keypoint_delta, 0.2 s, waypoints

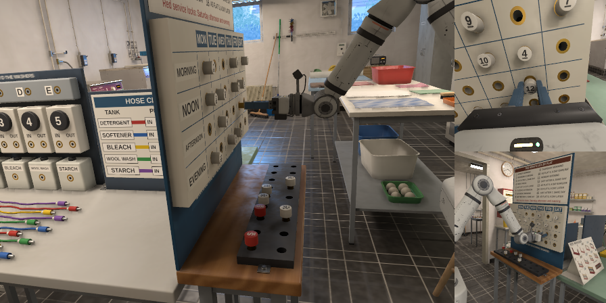R 59 155 1010, -97 -2 24, 23 8 97, 25. Camera 1249, -2 28 96, 100 7 0

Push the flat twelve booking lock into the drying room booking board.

R484500504507501526495497476
